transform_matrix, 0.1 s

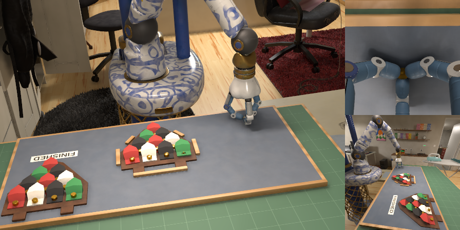R 389 267 13, 0 0 -100, 51 86 0, 9, tips 0 -12 131, 11 6 131, -11 6 131. Base. Camera 1541 -43 707, -87 7 -49, 13 99 -8
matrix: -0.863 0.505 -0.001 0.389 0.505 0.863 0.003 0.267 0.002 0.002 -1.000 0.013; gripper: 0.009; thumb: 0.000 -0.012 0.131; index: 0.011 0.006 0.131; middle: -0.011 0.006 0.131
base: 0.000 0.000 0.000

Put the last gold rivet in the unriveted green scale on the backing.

matrix: -0.863 0.505 0.000 0.390 0.505 0.863 0.002 0.266 0.002 0.002 -1.000 0.021; gripper: 0.000; thumb: 0.000 0.002 0.121; index: -0.009 -0.005 0.114; middle: 0.008 -0.005 0.114
